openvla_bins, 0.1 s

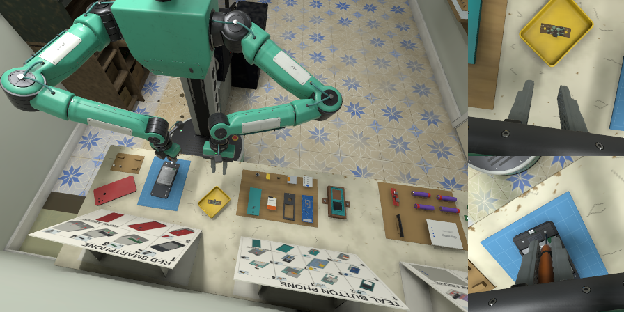R -257 13 980, 2 48 88, 88 41 -24, 15. L -58 56 920, -4 74 67, -99 -14 9, 31. Base. Camera 1751, -2 -48 -88

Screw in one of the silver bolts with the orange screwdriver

128 128 128 128 106 88 0 128 128 128 128 128 128 72 128 128 128
